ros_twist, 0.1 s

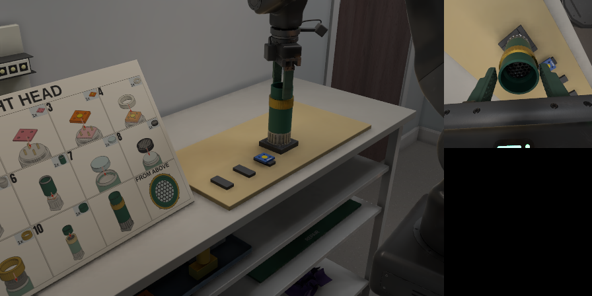R 559 -184 168, 0 0 -100, -79 61 0, 64. Base. Camera -35 760 560, 57 -69 -45, -77 -64 0

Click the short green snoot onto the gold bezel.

twist: {linear: {x: 0.000, y: 0.000, z: 0.000}, angular: {x: 0.00, y: 0.00, z: 0.00}}
gripper: {position: 0.077}
cmd_vel: {linear: {x: 0.000, y: 0.000}, angular: {z: 0.00}}
